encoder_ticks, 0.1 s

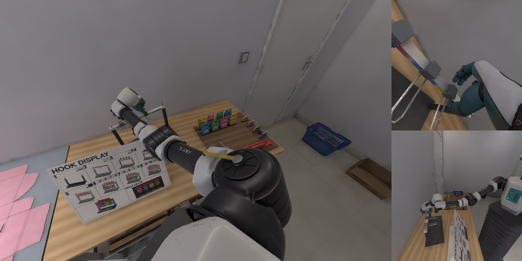R joints 57 9 39 -23 -61 4, 680 -428 220, -10 -42 -90, 97 -25 1, 41, tips 15 18 124, 23 74 125, 6 75 125, -10 41 64, -22 40 58. Torso joints 449. Base. Head -56 46. Camera 39 -71 732, 39 -57 -72, -82 -57 0
2699,2155,2493,1781,1350,2099,41,15,18,124,23,74,125,6,75,125,-10,41,64,-22,40,58,449,0,0,2048,1416,2571

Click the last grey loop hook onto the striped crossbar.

2682,2170,2577,1790,1275,2101,41,15,18,124,23,74,125,6,75,125,-10,41,66,-21,40,58,449,0,0,2048,1417,2570
